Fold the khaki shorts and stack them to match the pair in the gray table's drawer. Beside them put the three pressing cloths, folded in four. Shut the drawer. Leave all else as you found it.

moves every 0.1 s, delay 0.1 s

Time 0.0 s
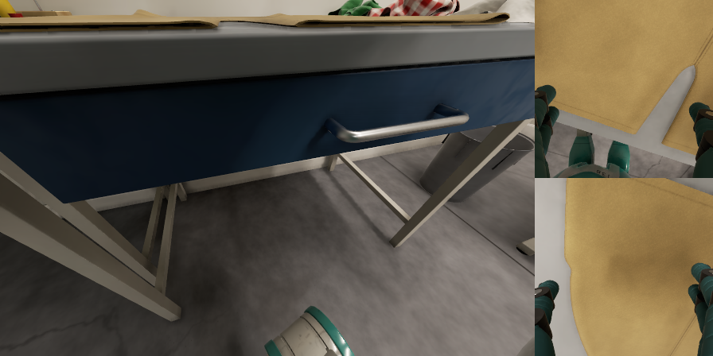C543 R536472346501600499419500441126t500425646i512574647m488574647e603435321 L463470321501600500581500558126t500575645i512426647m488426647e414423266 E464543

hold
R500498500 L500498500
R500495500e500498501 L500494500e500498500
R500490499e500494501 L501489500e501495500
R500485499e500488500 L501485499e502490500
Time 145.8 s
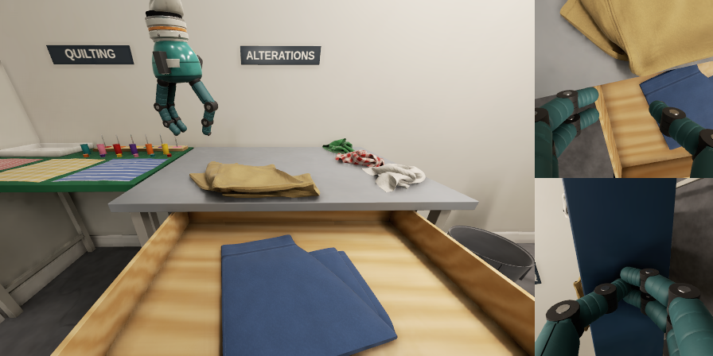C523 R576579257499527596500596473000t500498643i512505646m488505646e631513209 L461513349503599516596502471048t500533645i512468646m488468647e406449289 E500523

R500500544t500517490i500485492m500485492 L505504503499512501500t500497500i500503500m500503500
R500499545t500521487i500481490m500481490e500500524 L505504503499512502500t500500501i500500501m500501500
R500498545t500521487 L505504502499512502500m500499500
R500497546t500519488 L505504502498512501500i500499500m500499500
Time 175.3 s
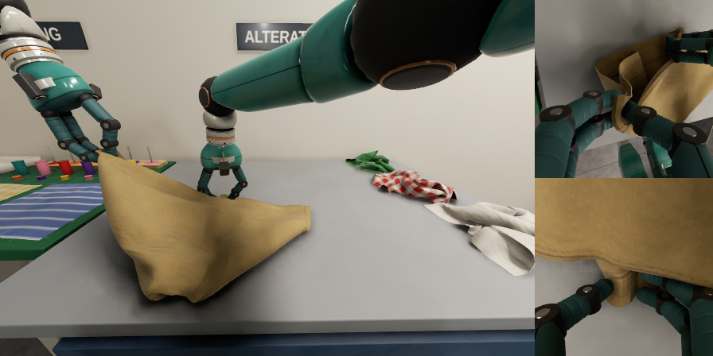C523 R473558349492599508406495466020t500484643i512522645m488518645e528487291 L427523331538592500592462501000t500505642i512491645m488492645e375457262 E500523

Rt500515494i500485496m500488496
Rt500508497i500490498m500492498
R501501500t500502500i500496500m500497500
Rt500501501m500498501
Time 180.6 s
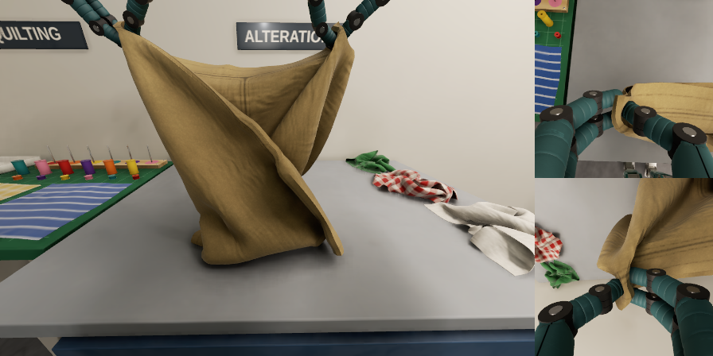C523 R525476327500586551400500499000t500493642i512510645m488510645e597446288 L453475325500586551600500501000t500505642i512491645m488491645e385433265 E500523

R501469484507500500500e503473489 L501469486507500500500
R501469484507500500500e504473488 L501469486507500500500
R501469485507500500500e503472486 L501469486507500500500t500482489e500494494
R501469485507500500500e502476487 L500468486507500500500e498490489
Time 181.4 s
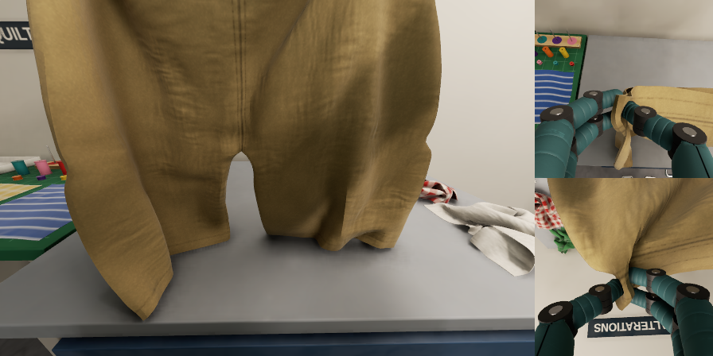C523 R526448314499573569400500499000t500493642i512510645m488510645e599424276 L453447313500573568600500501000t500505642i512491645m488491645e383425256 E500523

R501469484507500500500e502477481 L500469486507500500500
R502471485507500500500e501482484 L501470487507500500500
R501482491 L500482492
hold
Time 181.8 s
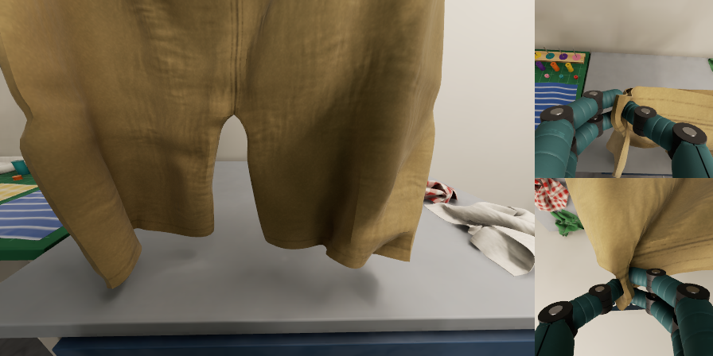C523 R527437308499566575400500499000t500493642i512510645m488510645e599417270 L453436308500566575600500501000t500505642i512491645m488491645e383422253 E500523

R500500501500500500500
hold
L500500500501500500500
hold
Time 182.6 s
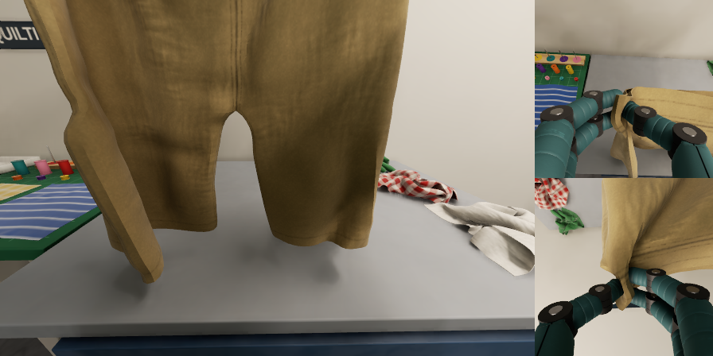C523 R527437308499566575400500499000t500493642i512510645m488510645e600417270 L453436309500566575600500501000t500505642i512491645m488491645e383422252 E500523

hold
hold
hold
hold
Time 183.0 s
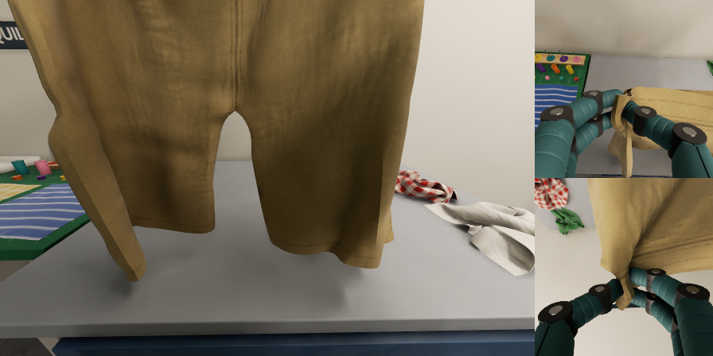C523 R527437308499566575400500499000t500493642i512510645m488510645e600417270 L453436309500566575600500501000t500505642i512491645m488491645e383422253 E500523

hold
hold
hold
hold
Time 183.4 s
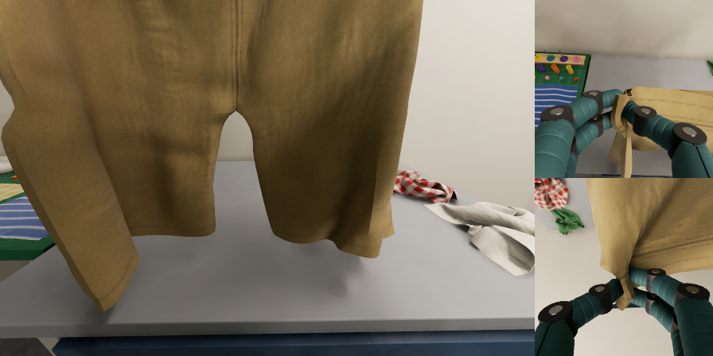C523 R527437308499566575400500499000t500493642i512510645m488510645e600417270 L453436309500566575600500501000t500505642i512491645m488491645e383422253 E500523

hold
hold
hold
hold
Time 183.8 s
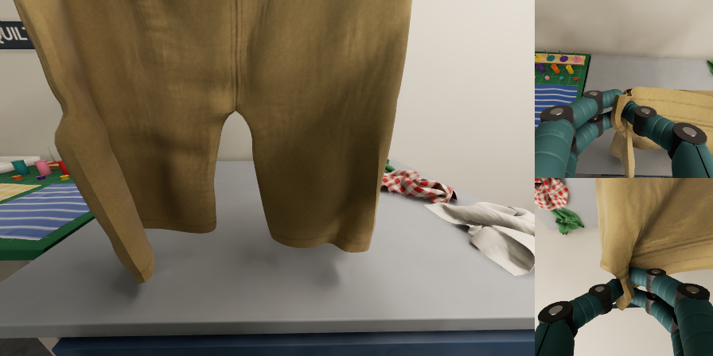C523 R527437308499566575400500499000t500493642i512510645m488510645e600417270 L453436309500566575600500501000t500505642i512491645m488491645e383422253 E500523

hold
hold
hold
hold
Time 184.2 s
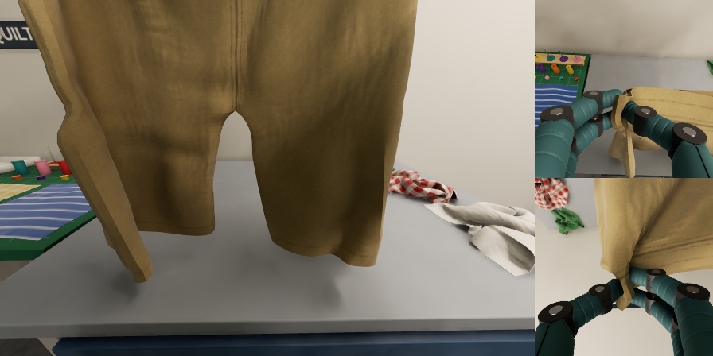C523 R527437308499566575400500499000t500493642i512510645m488510645e600417270 L453436309500566575600500501000t500505642i512491645m488491645e383422253 E500523

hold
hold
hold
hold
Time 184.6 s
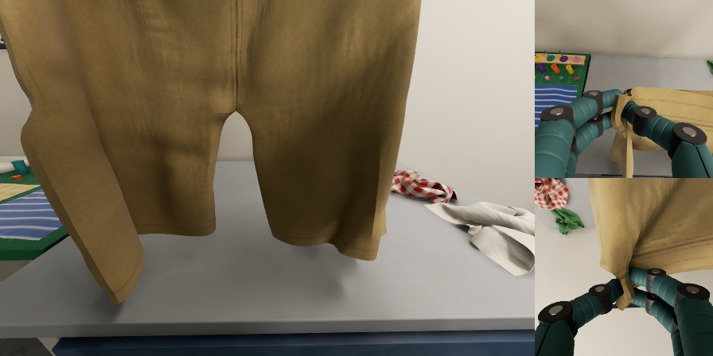C523 R527437308499566575400500499000t500493642i512510645m488510645e600417270 L453436309500566575600500501000t500505642i512491645m488491645e383422253 E500523

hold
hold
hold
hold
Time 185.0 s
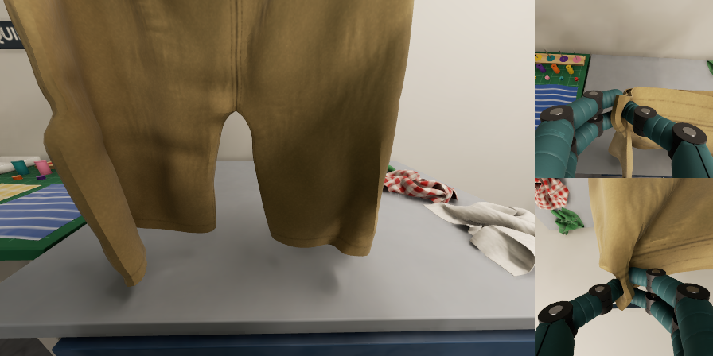C523 R527437308499566575400500499000t500493642i512510645m488510645e600417270 L453436309500566575600500501000t500505642i512491645m488491645e383422253 E500523

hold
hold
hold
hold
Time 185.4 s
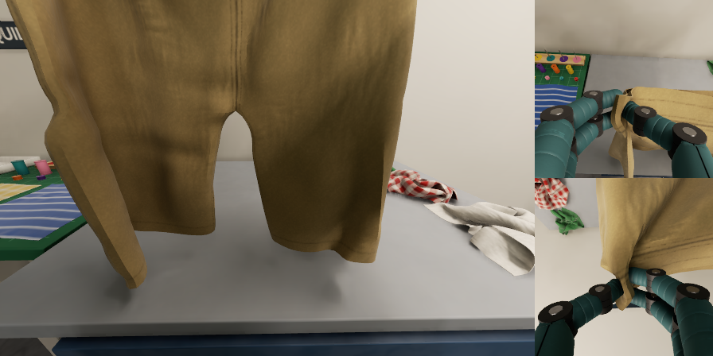C523 R527437308499566575400500499000t500493642i512510645m488510645e600417270 L453436309500566575600500501000t500505642i512491645m488491645e383422253 E500523

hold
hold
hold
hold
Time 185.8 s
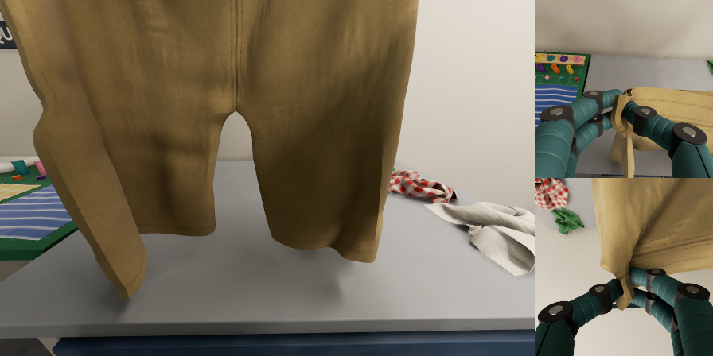C523 R527437308499566575400500499000t500493642i512510645m488510645e600417270 L453436309500566575600500501000t500505642i512491645m488491645e383422253 E500523

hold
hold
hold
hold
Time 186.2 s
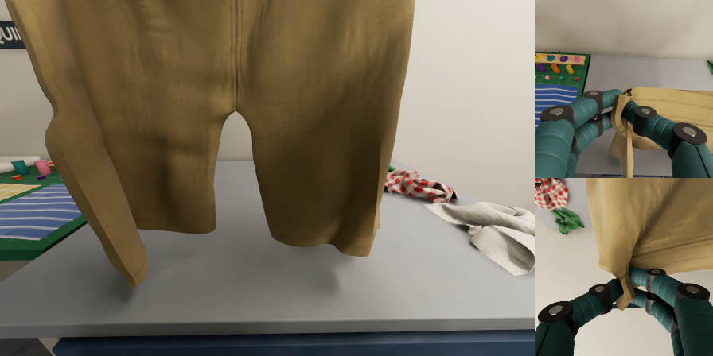C523 R527437308499566575400500499000t500493642i512510645m488510645e600417270 L453436309500566575600500501000t500505642i512491645m488491645e383422253 E500523

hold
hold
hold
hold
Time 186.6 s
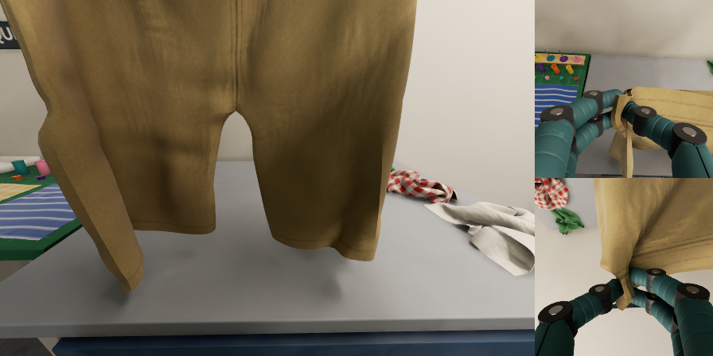C523 R527437308499566575400500499000t500493642i512510645m488510645e600417270 L453436309500566575600500501000t500505642i512491645m488491645e383422253 E500523

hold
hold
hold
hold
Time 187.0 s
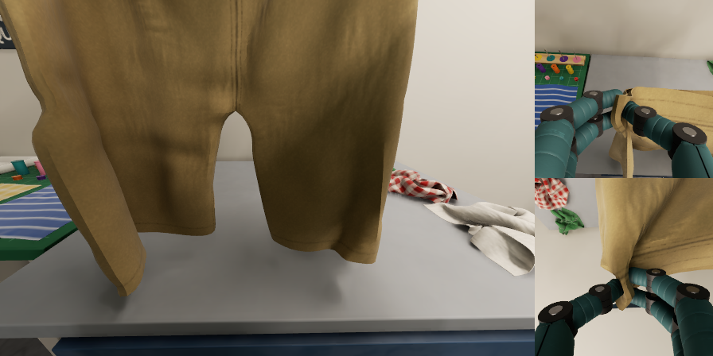C523 R527437308499566575400500499000t500493642i512510645m488510645e600417270 L453436309500566575600500501000t500505642i512491645m488491645e383422253 E500523

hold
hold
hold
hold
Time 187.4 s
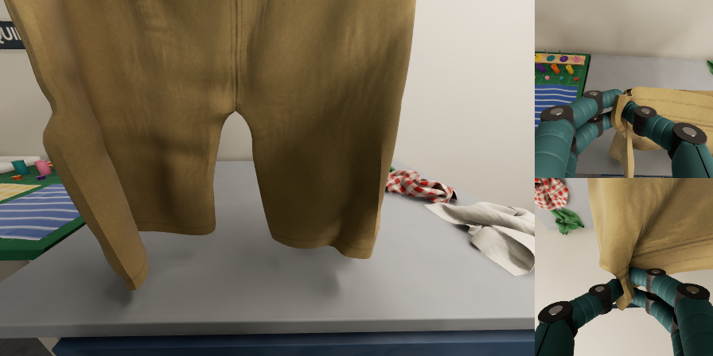C523 R527437308499566575400500499000t500493642i512510645m488510645e600417270 L453436309500566575600500501000t500505642i512491645m488491645e383422253 E500523

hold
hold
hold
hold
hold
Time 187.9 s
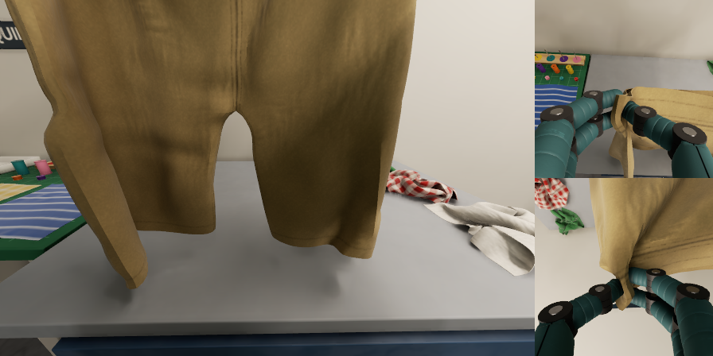C523 R527437308499566575400500499000t500493642i512510645m488510645e600417270 L453436309500566575600500501000t500505642i512491645m488491645e383422253 E500523

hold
R501500496500496504500 L499500495500504496500
R502500491500491507500 L498500491500508492500
R503500488500489509500 L497500489500510491500
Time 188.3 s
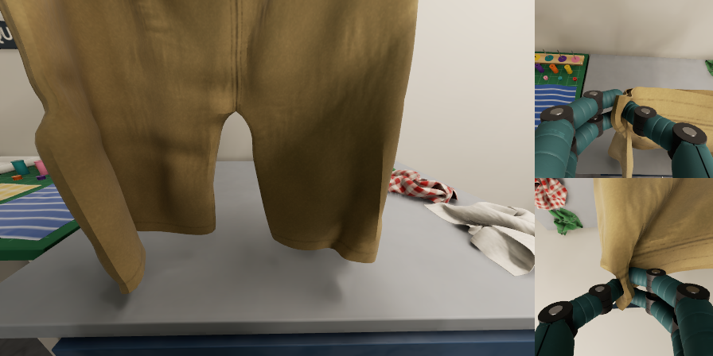C523 R527437307493566575400496495000t500493642i512510645m488510645e604419268 L453436307505566575600496497000t500505642i512491645m488491645e380425249 E500523

R502501488500489509500 L497501489500511491500
R502501490500489509500t500519489i500484492 L497502489500511491500
R503501490500489509500 L496502489500511491500
R503501490500490510500 L497501490500511491500
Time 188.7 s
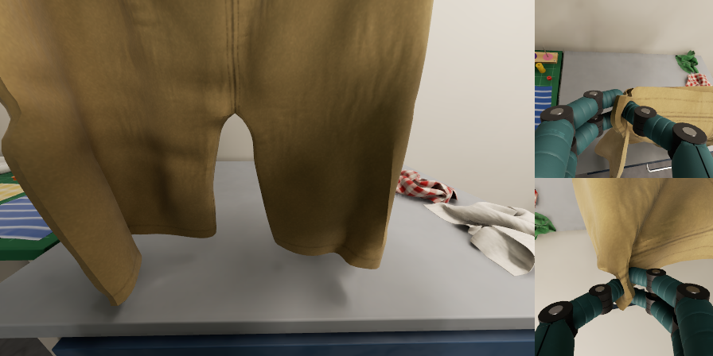C523 R527437302472563572404482478000t500493642i512510645m488510645e616426262 L452437302526564573597482481000t500505642i512491645m488492645e371432237 E500523

R503501490500490510500t500519489 L497501490500511490500
R502502490499489509500 L497501490500511490500
R502502490499489509500 L497501490500510491500
R502501490500489509500 L497502490500510491500
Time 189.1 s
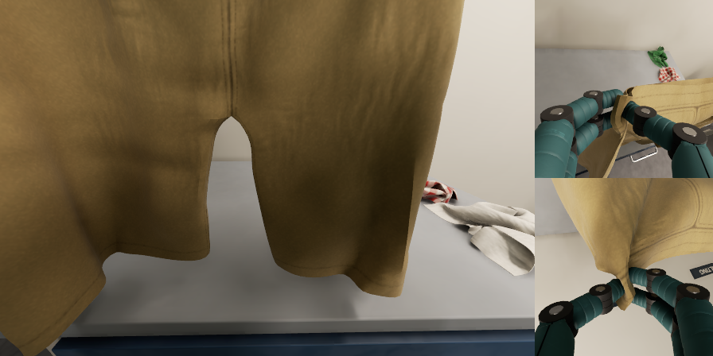C523 R528438298452558566412469464000t500494642i512510645m488510645e626433252 L452437298546558567589469465000t500505642i512492645m488492645e366439224 E500523

R503501490500489509500 L497501489500511491500
R503502490500489509500 L497501490500511491500
R502501491500490509500 L497501491500510491500
R501500494500494505500 L498501495500506494500
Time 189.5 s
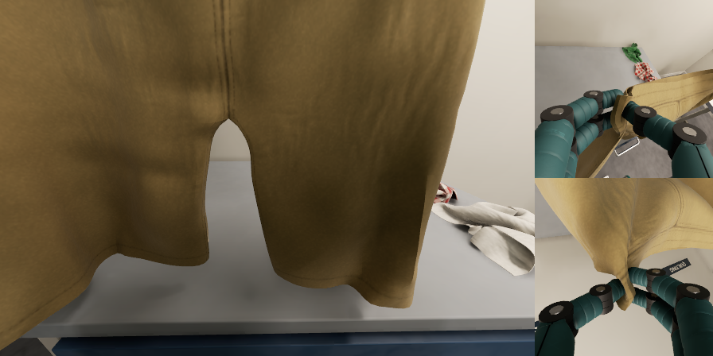C523 R529439293433549556426456449000t500494642i512510645m488510645e633438237 L451438293566549557575457451000t500505642i512492645m488492645e365444213 E500523

L499500498
hold
hold
hold
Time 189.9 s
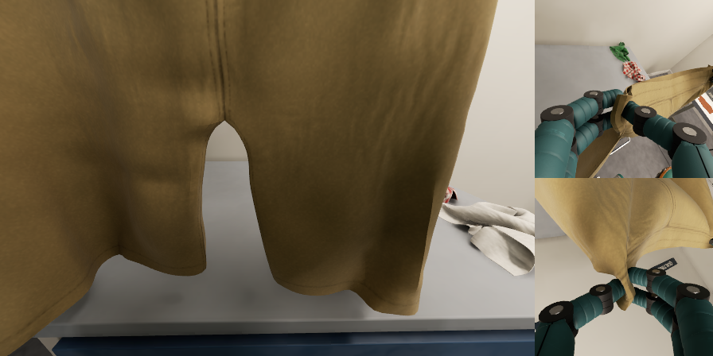C523 R529439292432549554427455448000t500494642i512510645m488510645e634438236 L451438292568548556574455449000t500505642i512492645m488492645e364445212 E500523

hold
R500500500
hold
hold
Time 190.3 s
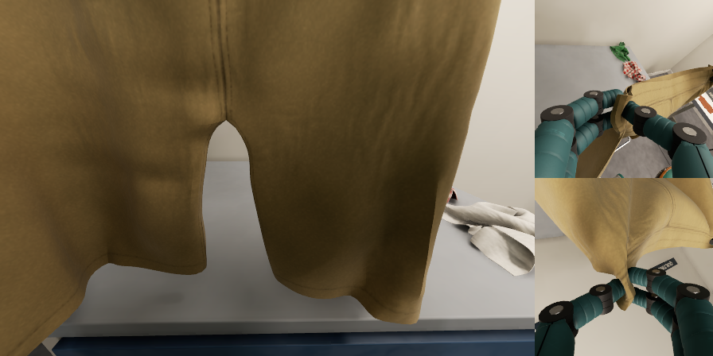C523 R529439292432549555427455448000t500494642i512510645m488510645e634438236 L451438292568548556574455449000t500505642i512492645m488492645e364445212 E500523

hold
hold
hold
hold
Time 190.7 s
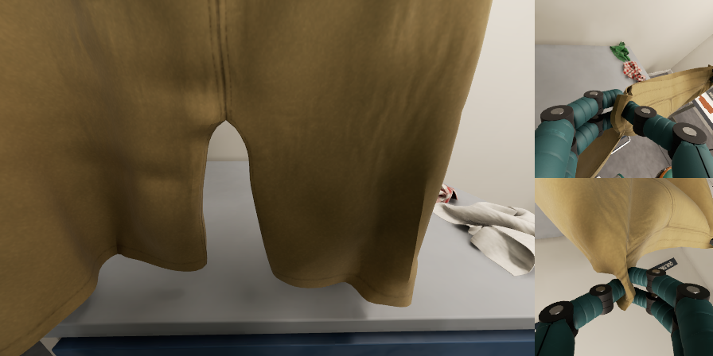C523 R529439292432549554427455448000t500494642i512510645m488510645e633438236 L451438292568548556574455449000t500505642i512492645m488492645e364445212 E500523

hold
hold
hold
hold
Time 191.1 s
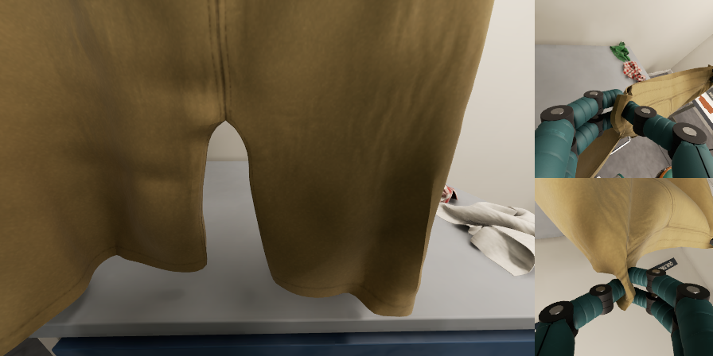C523 R529439292432549554427455448000t500494642i512510645m488510645e633438236 L451438292568548556574455449000t500505642i512492645m488492645e364445212 E500523

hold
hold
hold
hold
